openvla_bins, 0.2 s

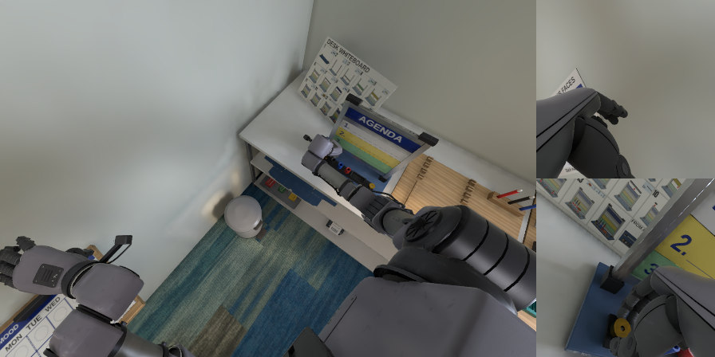R 274 -113 956, 1 40 91, 81 -54 23, 24, tips 14 26 125, 22 64 125, 5 65 125, -12 43 56, -28 39 52. L -475 159 446, -65 5 75, 72 36 60, 96, tips 15 12 123, 26 -105 124, 5 -106 125, -16 -106 122, -40 -102 103. Base. Camera 869, 0 -40 -92

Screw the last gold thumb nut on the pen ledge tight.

128 128 128 127 125 123 85 129 127 128 128 130 128 128 128 128 128 126 134 128 127 132 128 128 128 128 128 128 255 128 128 128 128 128 128 128 128 128 128 128 128 128 128 128 128 128 128
